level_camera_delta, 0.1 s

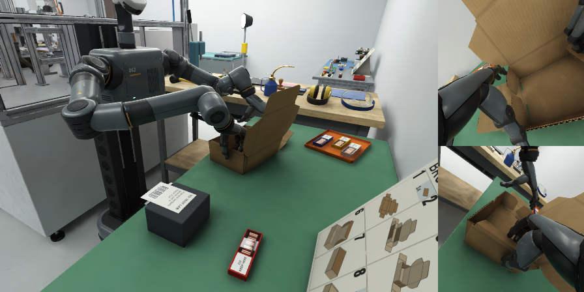R 61 392 748, 6 100 6, 67 -9 74, 45, tips 17 17 124, 26 78 125, 6 78 125, -15 77 121. L 172 376 942, -1 100 0, -88 -1 48, 96, tips 17 37 106, 32 -130 106, 6 -131 108, -20 -130 104. Base. Camera 1275, 1 44 90, 100 -3 0

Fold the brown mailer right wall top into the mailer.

R500502499500500501499t500501500i500499500m500498500r500499500 L501507500500500499500t500500500i500500500m500500500r500500500 B500500500
